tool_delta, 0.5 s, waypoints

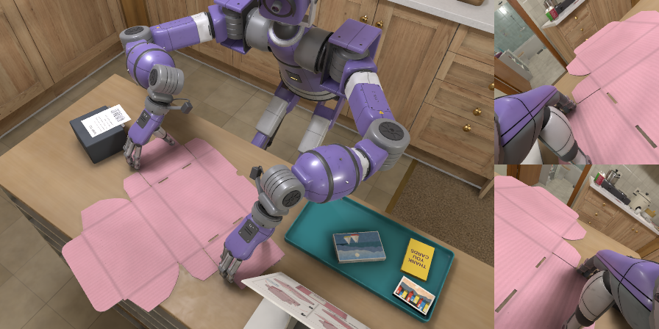R -259 846 703, 6 100 5, -76 7 -64, 96, tips 15 -12 123, 21 106 124, 4 108 125, -13 107 122. L -7 845 402, 6 100 5, 77 -8 64, 96, tips 15 12 123, 21 -106 124, 4 -107 125, -13 -107 122. Base. Camera 864, 0 79 62, 100 0 0

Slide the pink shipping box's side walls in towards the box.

R443442505502500507500t500500500i500500500m499496500r500500500 L558534503499500508500i500500500m500501500
